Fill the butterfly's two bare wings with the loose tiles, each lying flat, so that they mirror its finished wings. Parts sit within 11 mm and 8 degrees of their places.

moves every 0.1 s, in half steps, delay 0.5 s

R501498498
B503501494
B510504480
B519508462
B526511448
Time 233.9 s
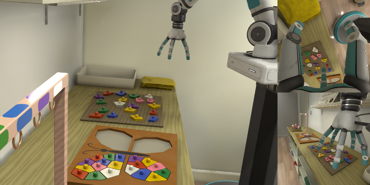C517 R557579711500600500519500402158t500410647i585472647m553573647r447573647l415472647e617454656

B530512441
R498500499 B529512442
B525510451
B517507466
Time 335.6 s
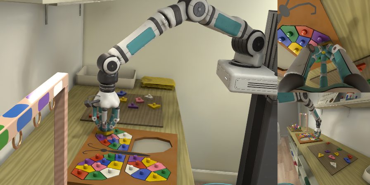C517 R476627549500600500505500600008t500488646i512496646m507510647r493510646l488496646e554510588

R503508499
R503506499
R503504499
hold
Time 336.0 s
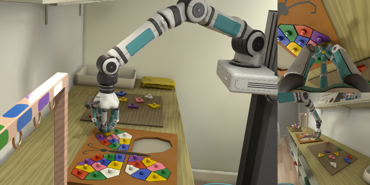C517 R476629550500600500503500600008t500488646i512496646m507510647r493510646l488496646e554511588

hold
hold
Rt500506497i491503495m494492495r505493496l509503495
Rt500499500i499500500m500499500r500499500l501500500
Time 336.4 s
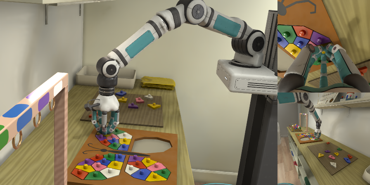C517 R476631550500600500503500600008t500488646i512496646m507510647r493510646l488496646e553513588

Ri501500500m500501500r500501500l499500500
Rm501501500
Rt500500499i501500499r500501499l500500499
Rt500499499m501501499l499500499
Rt500496499i504499499m502503499r497503499l496499499
Rt500496500m503504499r498503500
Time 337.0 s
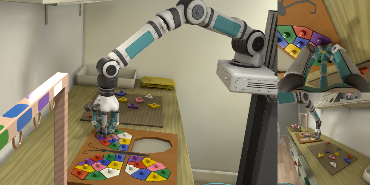C517 R476631549500600500503500600011t500486646i512496647m508510647r492510647l487496647e553513588

hold
Rt500499501i502499501l498499501
R501486503500504500500m501501501r499501501
R501466503500510500500
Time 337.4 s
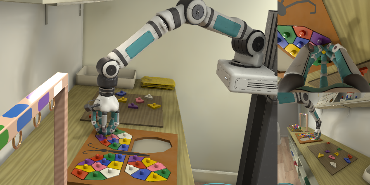C517 R476631549500600500503500600013t500485646i514495646m509512647r492512646l486495646e553513588

R497454521500516500500t500499500
R488456553499520502500
R479468580500520500500
R477482593500520500500
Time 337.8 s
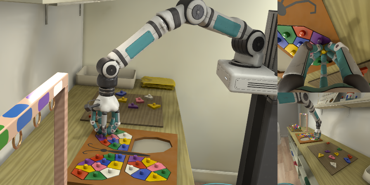C517 R476630550500600500503500600021t500482646i517494646m511515646r490514646l482494646e554512588

R476494594500520500500
R476498594500522500500
R475496596500522500500
R475496596502520501500
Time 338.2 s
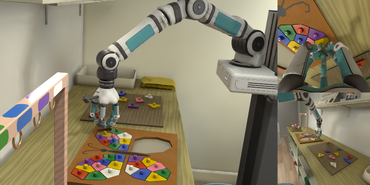C517 R473622559500600500517500599022t500481646i518494647m512516647r489515647l482494647e554506593

R476500594502520501500
R478506591500520500500
R482512575500520500500
R489518547500518500500
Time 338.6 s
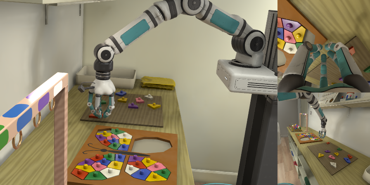C517 R468621577500600499531501595022t500481646i518494647m512516647r489515647l482494647e551504603

R497516521502512501500
R499506509501506503500
hold
R502498501500500500500
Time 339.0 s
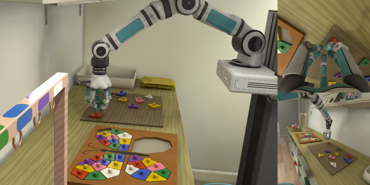C517 R462623598500600499547500589022t500481646i518494647m512516647r489515647l482494647e549506612

hold
hold
R503516499t500503500i496501500m497497500r502497500l504501500
R503532499t500504500i495502500m497496500r503496500l505502500
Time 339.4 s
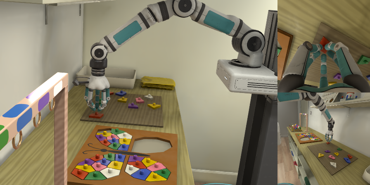C517 R462625601499600500552501586022t500481646i518494647m512516647r489515647l482494647e548508613

R503528499t500504501i495502500m497495500r503496500l505502500
R502512501500500500500t500504501i494502500m496495500r503495500l506502500
Rt500505500i494502500m496495500r503495500l506502500
Rt500506499i499500499m500500499r500500499l502501499
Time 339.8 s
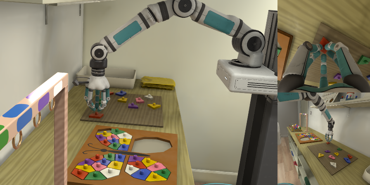C517 R462626601500600500551500586021t500481646i517494647m511515647r489515647l482494647e547509613

Rt500502499i496502498m497497498r503497498l504501498
Rt500506496i489504493m493491493r507491493l511504493
Rt500510494i482506490m489484490r511485490l517505490
R503498502t500513492i479507487m487482487r513483487l520506487
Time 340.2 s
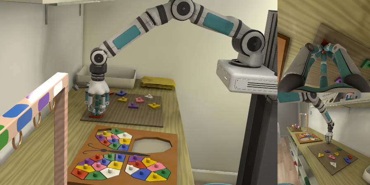C517 R462630601500600500551500586012t500486647i513495648m508511648r492511648l487496648e546511613

R503480502500496500500
R504458498500492500500r512484488l519507487
R509444477500488500500
R518444453500488500500
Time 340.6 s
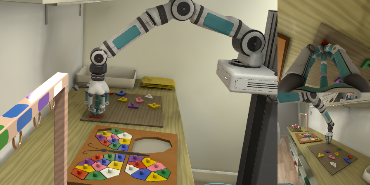C517 R462630601500600500551500586009t500488647i512496647m507510647r492510647l488496647e546511613

R523460432500488500500
R526478423500488500500
R528492419498490499500
R529496417498490499500
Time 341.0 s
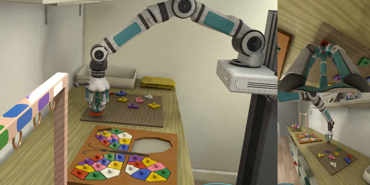C517 R463622597500600500546500589008t500488646i511496647m507510647r493510647l489496647e548507612

R529500417500488500500
R528502419500488500500
R526514423498490499500
R524526431498490499500
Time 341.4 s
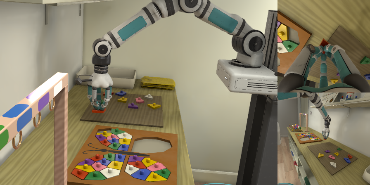C517 R467618582500600500539500592008t500488646i511496647m507510647r493510647l489496647e552502605

R517536454500488500500
R508532479499488502500
R504518498
R503502502
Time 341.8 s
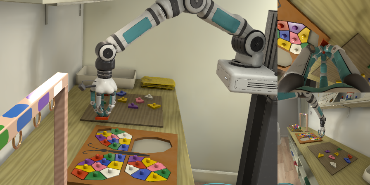C517 R473620565500600500531500595008t500488646i511496647m507510647r493510647l489496647e554504596

R503498502
hold
hold
hold
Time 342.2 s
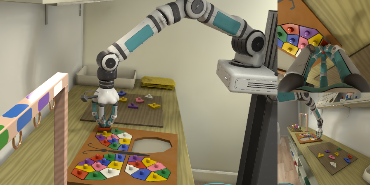C517 R475626558500600500524500597008t500488646i511496647m507510647r493510647l489496647e554508592

R501498503
R501500503502502501500
R501504503503502502500
R502508501
R502508501
R501508503
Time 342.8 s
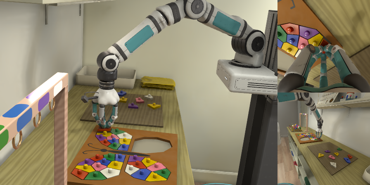C517 R475627558500600500524500597008t500488646i511496647m507510647r493510647l489496647e554508592

R501506503
R501504503
R502502501
hold
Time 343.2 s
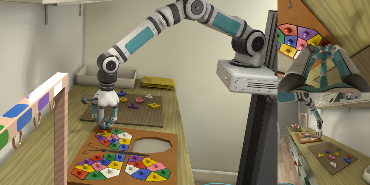C517 R475629558499600501525499597008t500488646i511496647m507510647r493510647l489496647e553509592

hold
hold
Rt500506497i490504494m494491494r506492495l510504494
Rt500499500i499500500m500499500r500499500l501500500
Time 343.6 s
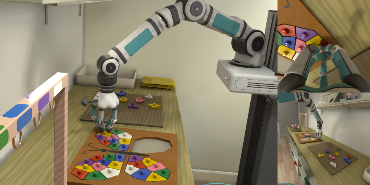C517 R475630558499600501525499597008t500488646i511496647m507510647r493510647l489496647e553510591

Ri501500500m500501500r500501500l499500500
Rm500501500
Rt500500499i500500499m500501499r500501499l500500499
Rt500499499i501500499r499501499l499500499
Rt500495500i505498499m503504499r497504499l495498499
Rt500494500i507498499m504505499r497505499l493498499
Rt500496501i505499500m503504500r498503500l495499500
Rt500499500i502500500m501502500l498499500
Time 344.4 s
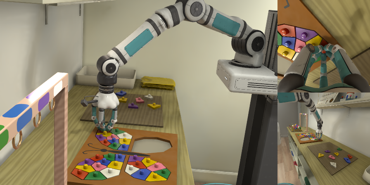C517 R475630558499600501525499597012t500486647i513495648m508512648r492511648l487496648e553510591

R502486504
R502466504500502500500l501500500
R509454521500504500500m500499500
R519458555500504500500
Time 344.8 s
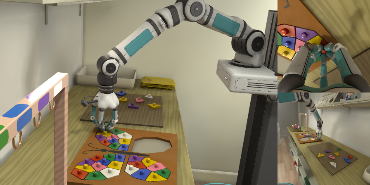C517 R475630558499600501525499597021t500481646i518494646m511515646r489515646l482494646e553510591

R527470585498504499500
R532484597498504499500
R531494599500504500500
R532496597500504500500
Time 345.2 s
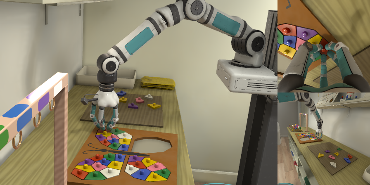C517 R475626559499600501526499597023t500481646i519494647m511516647r489515647l482494646e554506593

R534496598500504500500
R534498598500504500500
R533498600500504500500
R533498600501504498500
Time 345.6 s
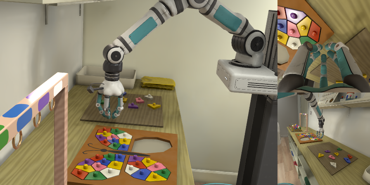C517 R481621579499600501529500596022t500481646i519494647m511515647r489515647l482494646e558494602

R532498597501504498500
R532498597500504500500
R532498597500504500500
R534498598500504500500
